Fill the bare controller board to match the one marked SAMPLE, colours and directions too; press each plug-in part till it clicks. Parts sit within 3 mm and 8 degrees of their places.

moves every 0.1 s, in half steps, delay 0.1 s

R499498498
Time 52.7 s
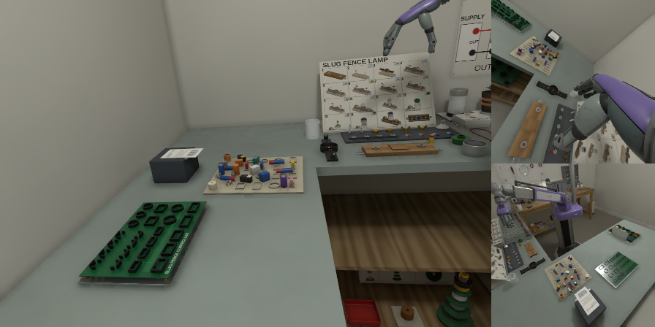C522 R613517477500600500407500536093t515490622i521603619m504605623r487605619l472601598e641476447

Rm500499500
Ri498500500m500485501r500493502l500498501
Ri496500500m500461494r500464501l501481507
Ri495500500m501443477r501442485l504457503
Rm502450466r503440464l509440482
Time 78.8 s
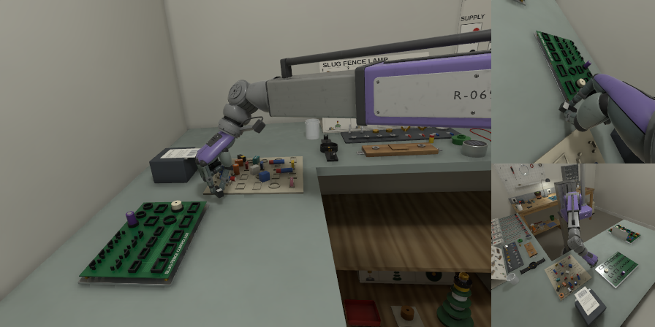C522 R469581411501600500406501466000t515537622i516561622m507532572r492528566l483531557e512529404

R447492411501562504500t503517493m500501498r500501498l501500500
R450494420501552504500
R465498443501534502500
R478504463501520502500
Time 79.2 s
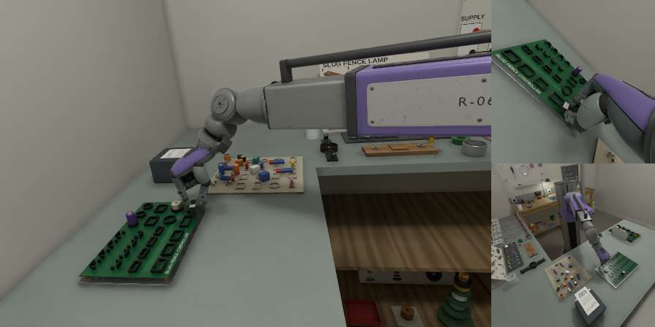C522 R458580393501600500400501508000t515537622i516561622m507532570r492529564l483531556e507528381

R491502482
hold
hold
hold
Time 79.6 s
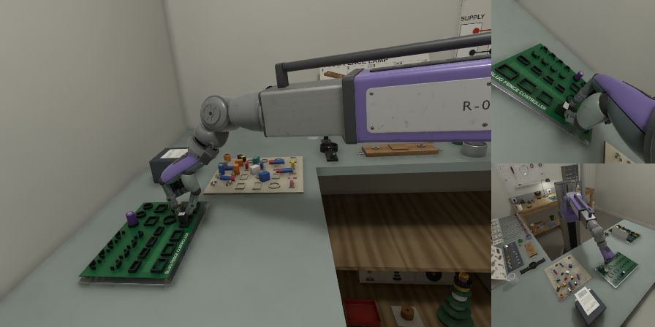C522 R456581390500600500401500513000t515537622i516561622m507533570r492529564l483531556e506529378

R503500503498504505500
R506502504495508510500
R505502502
R504504499499502503500
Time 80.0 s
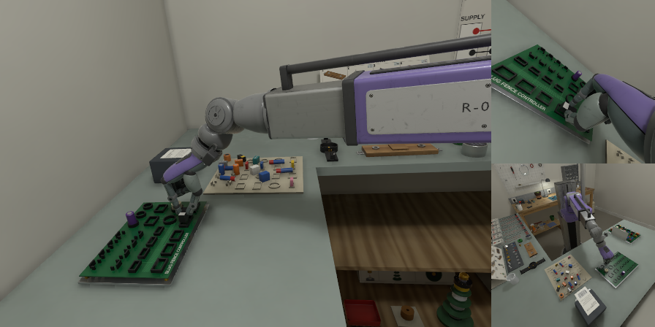C522 R457581390496600498402496517000t515537622i516561622m507533570r492529564l483531556e509530378

R502508499
R502512499
R503510501
hold
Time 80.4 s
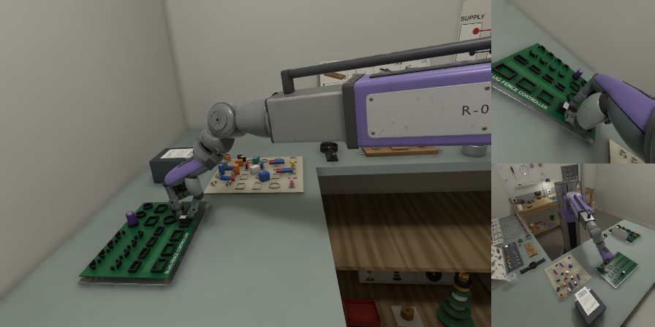C522 R457584390495600498402496517000t515537622i516561622m507533570r492529564l483531556e509532378

hold
R502504499t504520491i503484496
R500510500t505529485i505475491m500500501l500500501
R501516502t505530484i505473490
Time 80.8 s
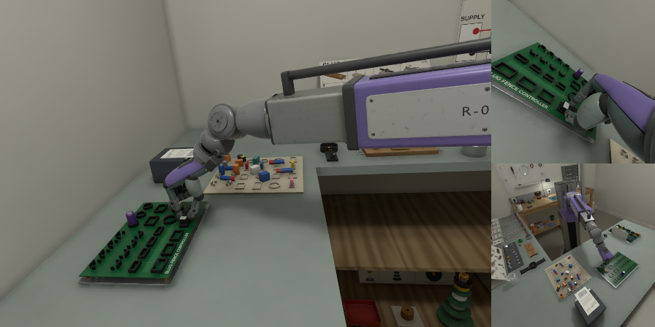C522 R457584390495600498402496517000t515538621i516561622m507533570r492529564l483531556e509532378

R501520502m500500499
R500520500m500500499
Rt504528486i505472489
hold
hold
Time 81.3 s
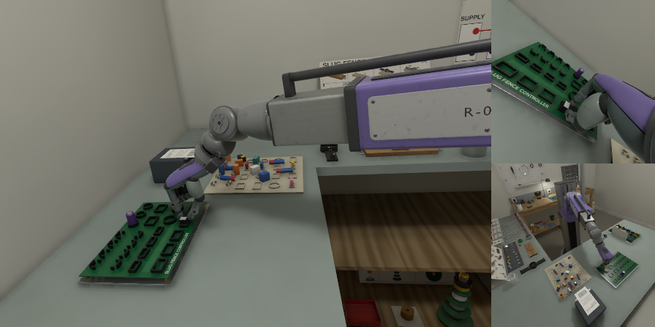C522 R457585390495600498402495517000t515539621i516562622m507533570r492529564l483531557e509533378

R496506501t502514494i502485496
R496496501t499500500i499500500r500499500
R496496501t500500499r500499500
Rt500501499i500501500r500500499
Rt501501499i500502500r500501500
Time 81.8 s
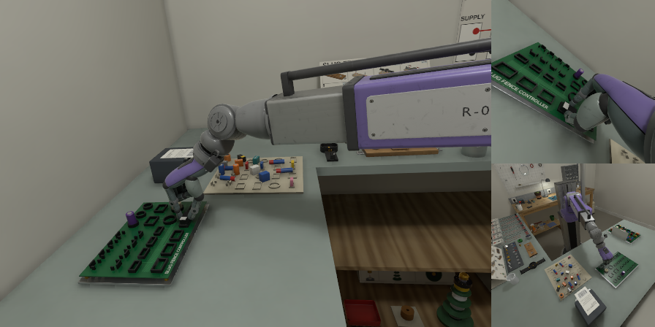C522 R456584390495600498402496517000t515535622i516562622m507533570r492528565l483531557e509532378

R501494502t500501499
R503482509t500500499i499503500
R508472523500502500500t500496500i499504501m500500503r500500502l500500502
R520474556499506498500t500491501i500507501r499500503l499501505
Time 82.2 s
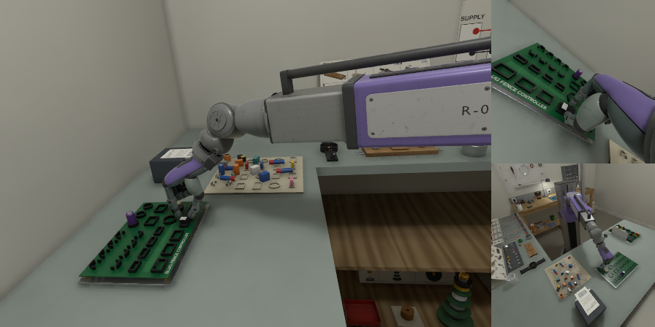C522 R457582391495600498402496517000t515534621i515565622m507533570r492529565l483531557e509530380

R533482592501512497500t500488501i500509501m500502510l500500505
R541488615501516497500t500487501i500510500m500501506r499499506l500501509
R546492622501518497500t500488500i500511500m499503510r500500506l500500505
R547496625503518497500t500489500i500510499m499502507r500500505
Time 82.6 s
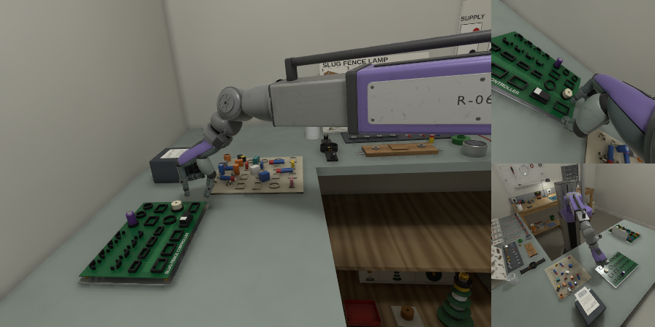C522 R464578412497600498404497526019t515521622i515576623m507534578r492529572l482531564e514527396

R545500626502520495500t500492500m499502507r500501503l500501502
R540502613502518495500m500501503r500502504l500501505
R535504598503514497500m500501502
R528504571502508499500
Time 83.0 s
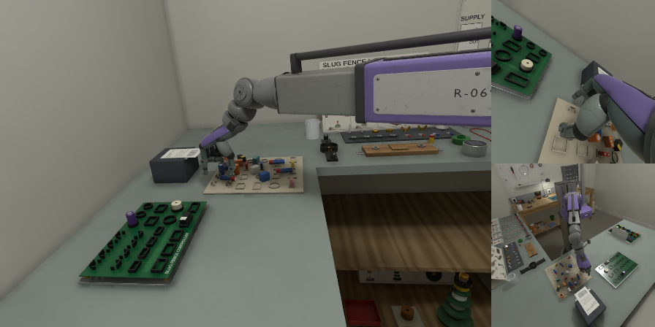C522 R473578437500600499408500539033t515511622i515584623m506536586r492530577l482532569e519527415

R518506545502504499500
R509504520
hold
hold
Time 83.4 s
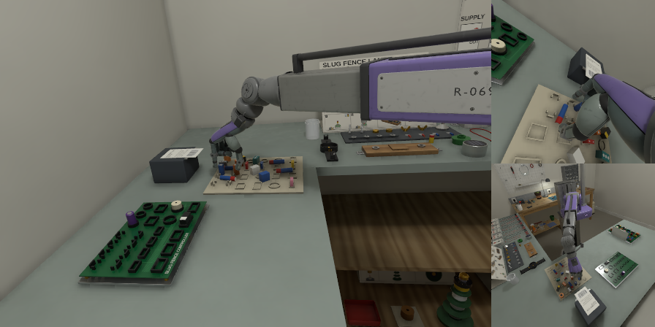C522 R476580446500600500409500541034t515511622i515584623m506537587r492531578l482532570e520528420

hold
hold
hold
R499498498
hold
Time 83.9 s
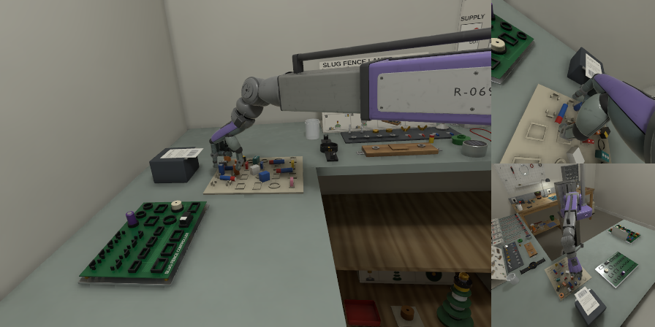C522 R476580446500600500409500541034t515511622i515584623m506537587r492531578l482532570e520528419

hold
hold
R502512499
R502526499498498501500
R502532499
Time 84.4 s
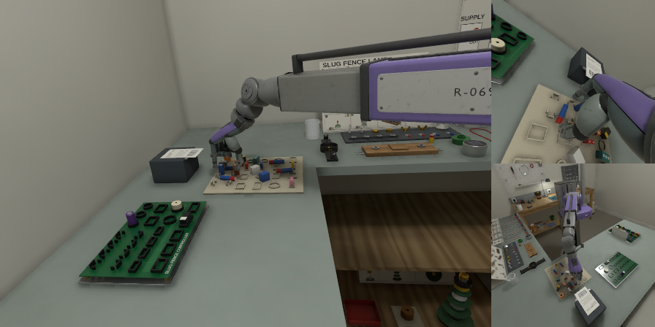C522 R476582446500600500409500541034t515511622i515584623m506537587r492531578l482532570e520530420

R502528499t500502500i500499500
R502520499t500505500i500496500
R502512499
Ri500495500
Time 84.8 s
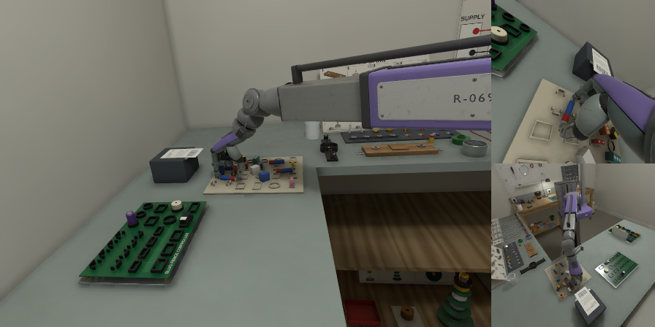C522 R476587446500600499409500541030t515514622i515581623m506537587r492531578l482532570e520535420

R502500499i500495500
R500500500i500494500
Rt500502500i499500500
Rt500503499i500496500r500500499
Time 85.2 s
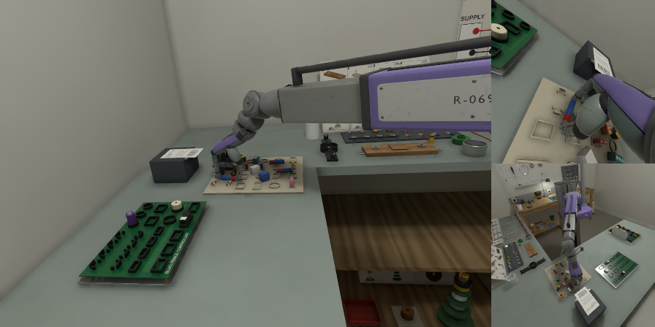C522 R476588446500600500409500541026t515515622i515577623m506537587r492531578l482532570e520535420

Rt501510498i501489499m500498497r500499497l501500498
R502498499t501516497i502481498m500498496r500499496l502499496
R502494499t501517497m500498496r500499496
R498482494t501519496i502481497m500498496r500499496l502499496
R493470486m500498496r500499496l501499496
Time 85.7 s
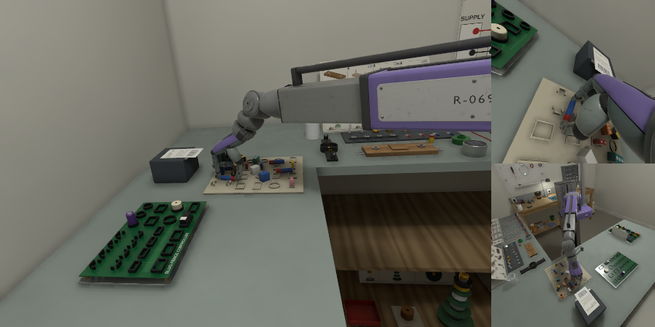C522 R476587445500600499409500541023t515516622i516575623m506534583r492530575l483531566e520534420

R474466458500496500500m500499496r500499496l501499496
R456468431500494500500t502520496m501499496r500499496l501499496
R440474411500492500500m501499496r500499496
R435480402500490500500m500499496r500499496l500500498
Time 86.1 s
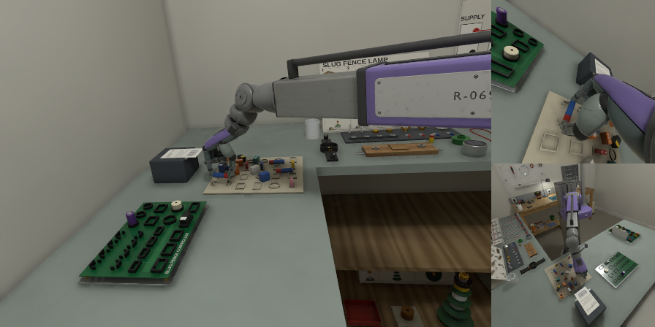C522 R468581435500600500407500538022t515516622i516575623m507533578r492529570l484530561e513528409

R432486399500488500500m500499496r500499496l500501498
R431490397500486500500
R431490395498486501500m500500497r500500497l500501499
R433490396499486503500
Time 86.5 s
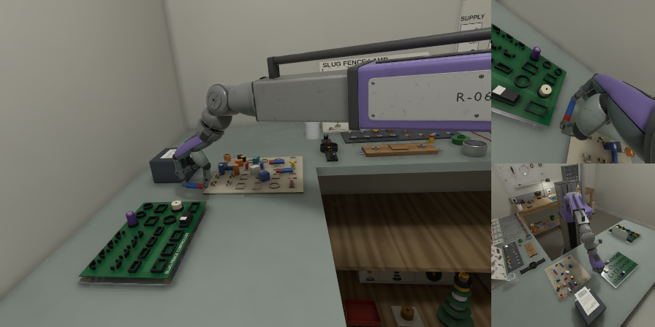C522 R453578412501600500404501529022t515517622i516575623m507532573r492528567l483530558e500526392

R434490398499486503500
R431490397500486500500m500501498r500501498l500500499
R432490399500488500500
R435492400499488503500
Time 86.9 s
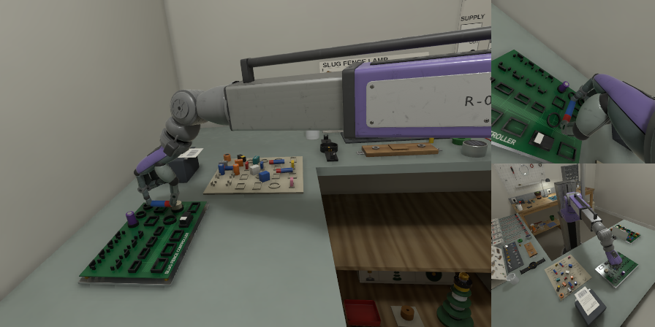C522 R438577390501600501402501519022t515517622i516575623m507532571r492528565l483531557e487525376

R444500416499492503500r499500498
R457510433498494501500
R478522463
R493528487
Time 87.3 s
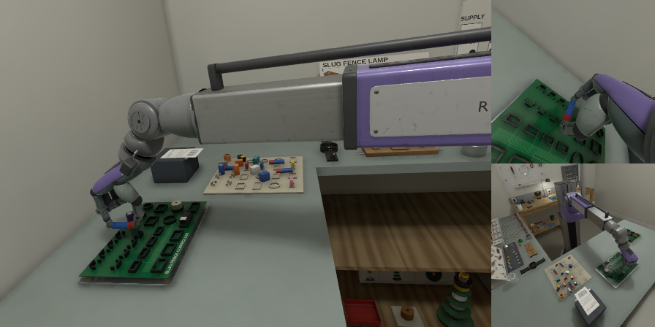C522 R426578373501600500401501514022t515517622i516575623m507533570r492528564l483531556e478527365

R502518499
hold
hold
hold
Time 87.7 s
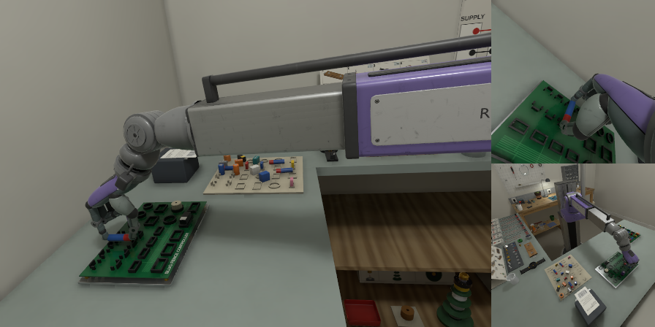C522 R426582373500600500401500514022t515517622i516575623m507533570r492528564l483531556e478529365

hold
hold
R503496503
R504496505
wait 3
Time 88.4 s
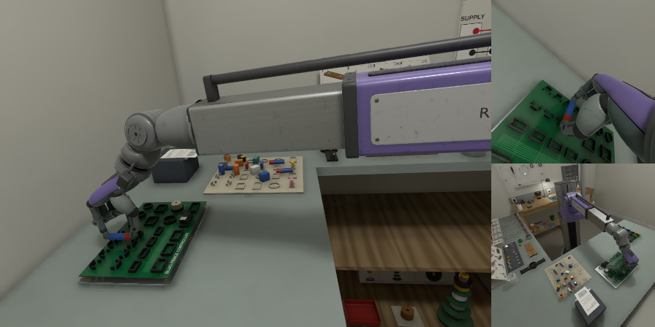C522 R426581373500600500401500514022t515517622i516575623m507533570r492528564l483531556e478529365

R499502498500502500500
R499506498499504498500
R499506498
R500504500
R500504500
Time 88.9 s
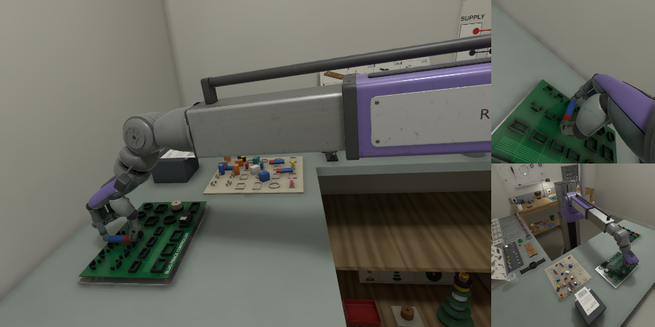C522 R426583373501600500401501515022t515517622i516575623m507533570r492528564l483531556e477530365

R503504501
Rt503519496i501482497
hold
hold
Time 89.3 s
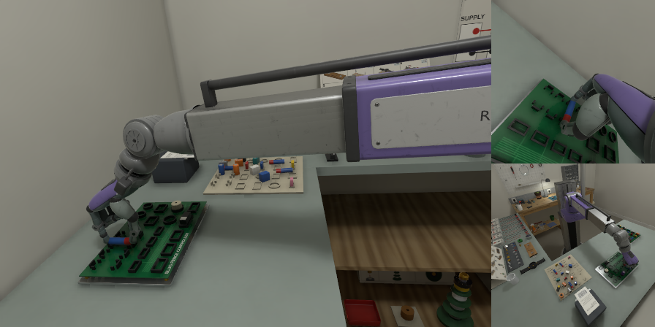C522 R426584373501600500401501515022t515516622i515575623m507533570r492528564l483531556e477531365

Rt501510498i501491499
R504500501t499500500i501500500r500500499
Ri501500500r500500499
R504498501t499499500i501500500r499500500
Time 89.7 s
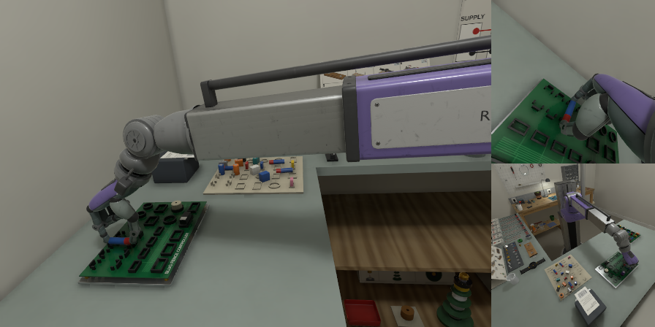C522 R426584373501600500401501515024t515516622i515577623m507533570r492528564l483531556e477531365

Rt500499500i500501500r499500500
Rt500499500r500501500
R502498499t500495500i500504500m500500501r500500501l500500501
R502494499t500495500i500508500m500501508r500501505l500501505
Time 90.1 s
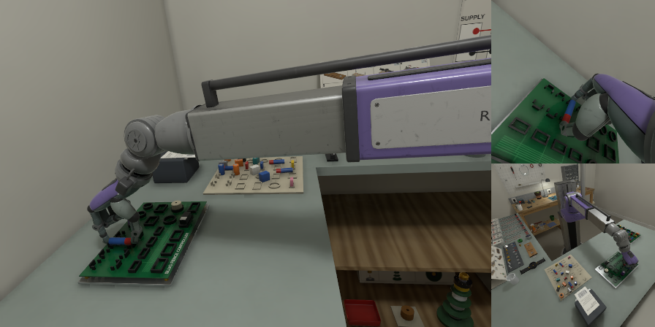C522 R426584373501600500401501515026t515514622i516578623m507533570r492529565l483531556e478531365

R503480501t500497500i500509500m500502509r500501506l500499507
R509468507i500504500m500502509l500501507
R537472531i499500500m499502508r500501503l500500506
R567484557500498500500m499502508r500502507l500502508
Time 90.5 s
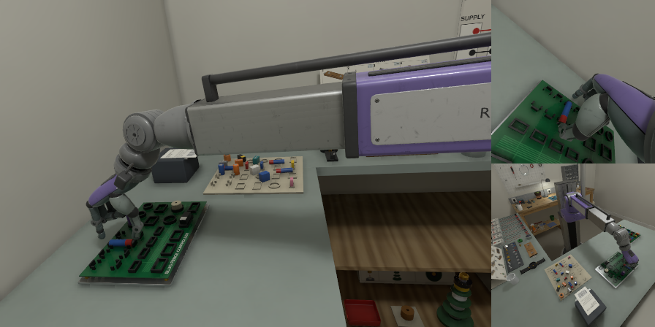C522 R427580374501600500401501515035t515511622i516586623m507535580r492530571l482531563e481527367

R588490575i500498500
R595494581500496500500r500501503
R595496581i500499500r499500501
R595498581500496500500
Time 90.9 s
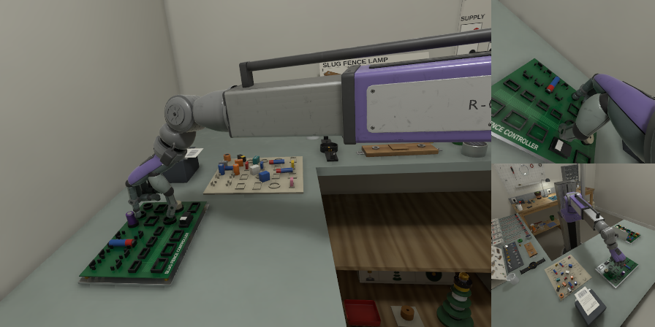C522 R446578390501600500401501513034t515510622i515584623m506536587r492531577l482532570e499526381

R598498584
R596498585502496499500
R595498581502496499500
R595500583499496498500
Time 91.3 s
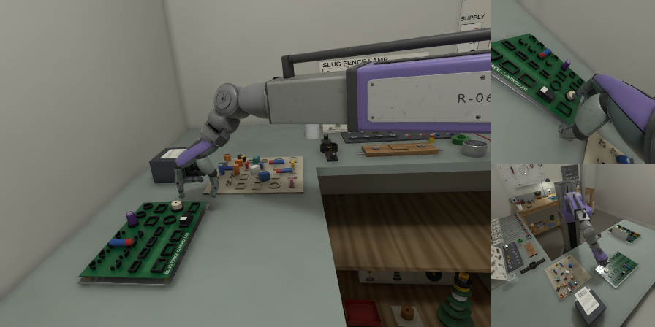C522 R467578408500600500401500510034t515511622i515584623m506536587r491531578l482532570e517526395

R595500583499496498500
R595498581500496500500
R595498581502496499500
R595500583502496499500
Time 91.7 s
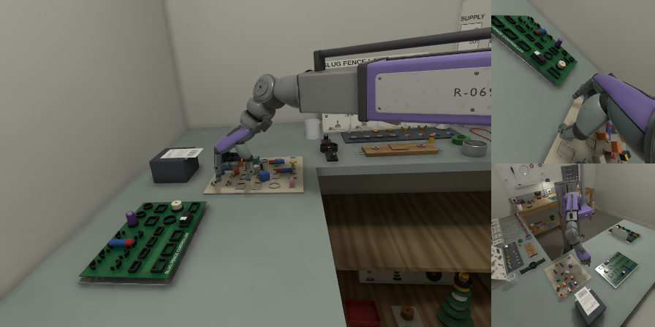C522 R487578425499600500400499507034t515511622i515584623m506536587r491531578l482532570e535526411

R595500581499496498500
R592500580499496498500
R583502572
R573504561
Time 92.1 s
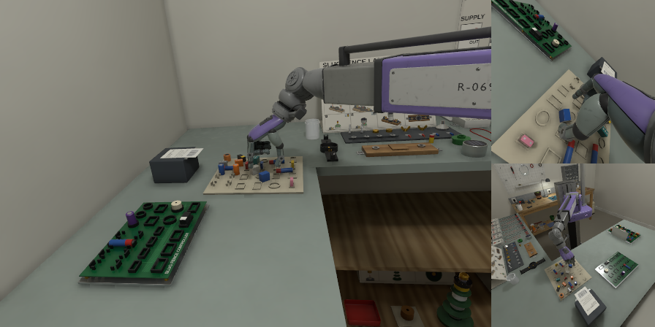C522 R507578443499600500400499504034t515511622i515584623m506536587r491531578l482532570e551527426

R552504545
R534504528
R515502514502498499500
hold
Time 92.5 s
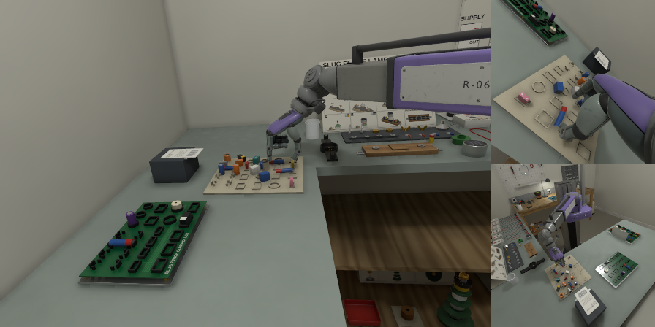C522 R518579451500600500400500504034t515511622i515584623m506536587r491531578l482532570e557528432

hold
hold
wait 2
R499500496
hold
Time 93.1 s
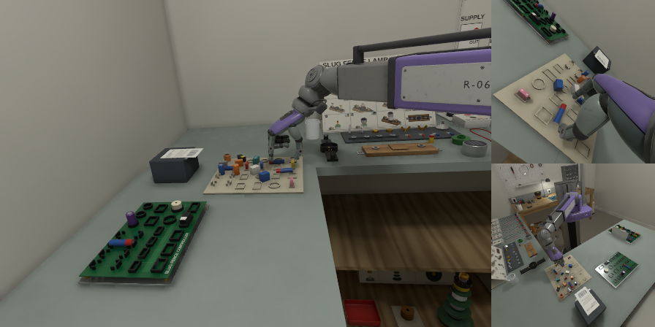C522 R517579451500600501400500503034t515511622i515584623m506536587r491531578l482532570e557528432

hold
hold
R502514499
R502528499497498499500
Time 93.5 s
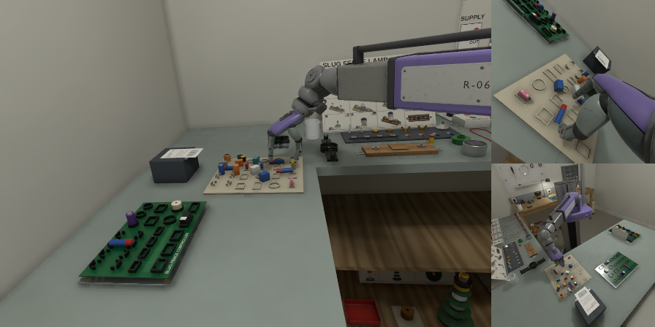C522 R517580451500600501400500503034t515511622i515584623m506536587r491531578l482532570e557529431

R502530499
R500526500t500501500i500496500
R499520498t500504500i500493500
R499512498i500493500
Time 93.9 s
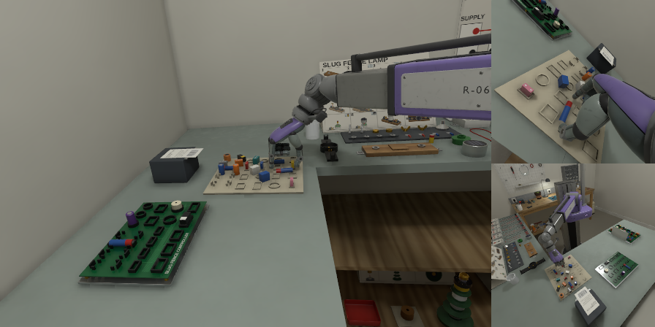C522 R517587451500600499400500502033t515511622i515582623m506536587r491531578l482532570e557534432

R502506499t500504500i500493500
R502502499i500494500
Rt500502500i499500500
Rt500504499i500494500m500500499r500500499
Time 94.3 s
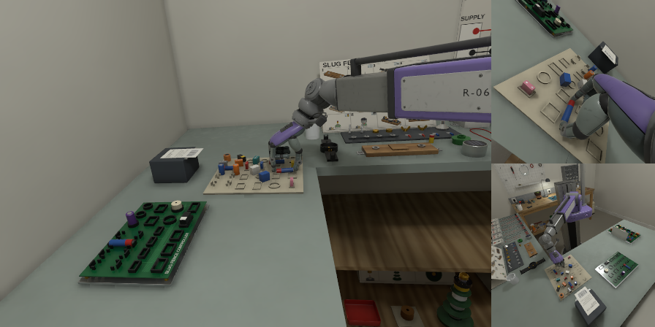C522 R517588451500600499400500502027t515515622i515577623m506536587r491531578l482532570e557535432

Rt501511498i501487499m500498496r501499496l501499497
Rt501517496i502480497l502499496
Rt501516497m500498496r500499496
R500496500t501519496i502479496m501498496r500499496l502500496
R499482498m501498496r500499496l501500496
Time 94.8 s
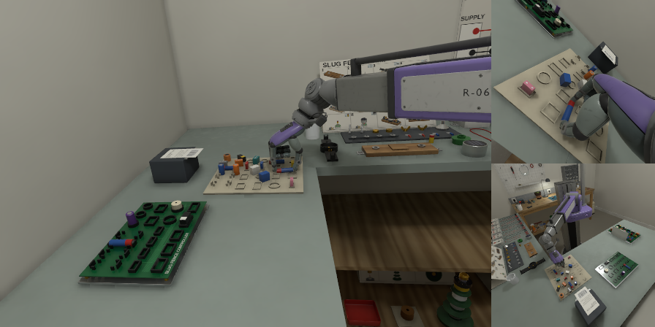C522 R517588451500600499400500502023t515516622i515574623m506534582r492530574l483531566e557534432

R493466492m500499496r500499496l501499496
R469456473m500499496r500499496l501499496
R441456453500502500500m500499496r500499496l501500496
R419470435m500499496r500499496
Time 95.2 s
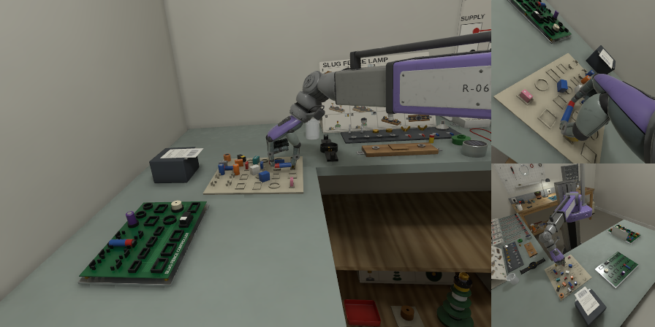C522 R513581447501600499400501503023t515515622i514574623m507533577r492529570l483530560e551527427

R408486427501504502500m500499496r500499496
R403494424501504502500m500500496r500500496l500501498
R402494422500504500500
R402494422500504500500
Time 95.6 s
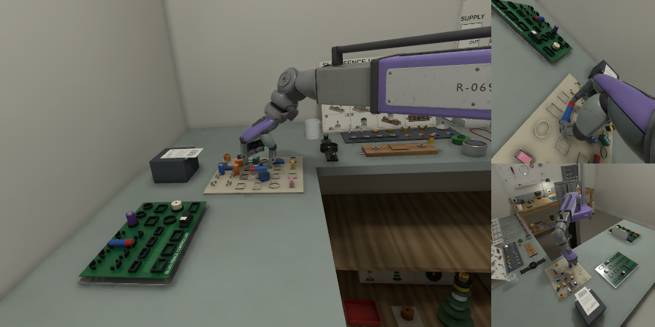C522 R492578432501600500400501505022t515515622i514574623m507532572r492528566l483531557e534526413

R402494422499504503500m500501498r500501497
R404496422499504503500
R404496422501504502500
R402494422501504502500
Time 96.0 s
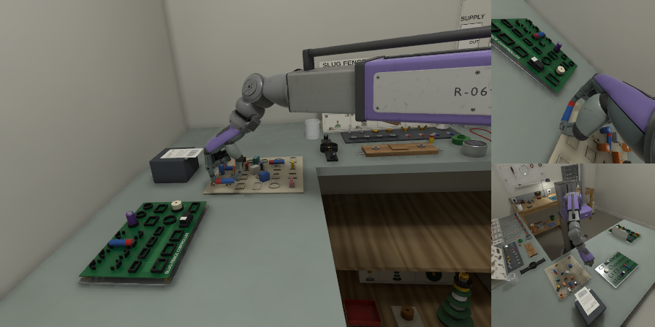C522 R471577415501600500400501508023t515515622i514574623m507533570r492529564l483531556e516525399

R403494424
R405494424499504503500
R402494422
R404494422501504502500
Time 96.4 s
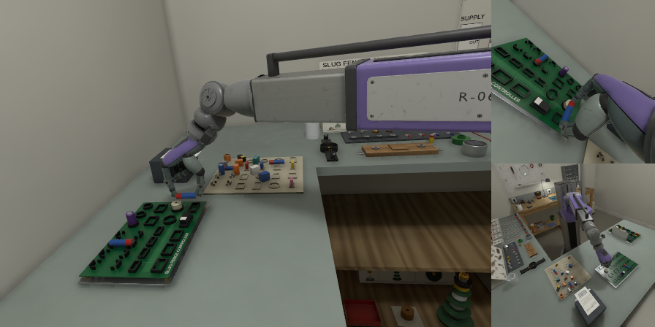C522 R450576398501600500401501511023t515515622i514574623m507533570r492529564l483532556e497525385

R405496426
R419502433
R437512448499502503500t500519496i503480497
R465524472
